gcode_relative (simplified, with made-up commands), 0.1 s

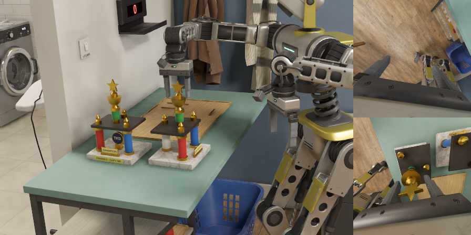R 492 -101 247, -1 0 -100, 82 -57 -1, 62. L 308 350 229, 0 0 -100, 0 -100 0, 110. Base. Camera 937 1616 793, -23 -91 -34, -96 26 -5

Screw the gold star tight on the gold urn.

T1 G91 G1 X0.0 Y0.0 Z0.0 A0.0 B0.2 C11.4 S62.1
